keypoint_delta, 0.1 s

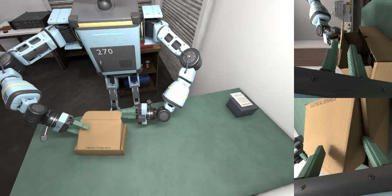R -333 593 333, 75 66 -2, -66 75 2, 71. L -130 571 417, -100 -1 0, -1 97 -24, 20. Base. Camera 701, -1 73 68, 100 1 0

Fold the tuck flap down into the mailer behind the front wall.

R501521500503496502497503502 L514487521503475462508474459 B500500500
